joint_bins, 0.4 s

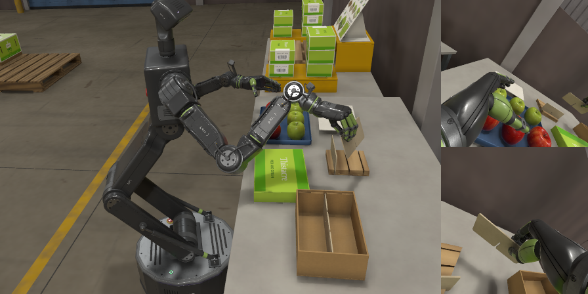R joints 41 45 -7 102 12 -85 34, 577 -472 1057, 37 -24 -90, 76 -48 44, 0, tips 16 40 124, 22 54 125, 4 53 124, -13 50 121, -27 51 109. L joints -2 36 -10 132 43 -30 71, 440 109 994, 31 -93 -22, -94 -28 -18, 96, tips 15 12 123, 21 -106 124, 4 -106 125, -13 -107 122, -28 -104 102. Torso joints 392. Base. Camera 77 -1564 1693, 7 86 -50, 99 -11 -5

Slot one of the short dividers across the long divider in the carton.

87 140 146 148 75 143 165 0 128 128 128 128 128 128 128 128 128 128 128 128 128 128 128 128 128 128 128 128 128 128 255 128 128 128 128 128 128 128 128 128 128 128 128 128 128 128 128 128 128 128
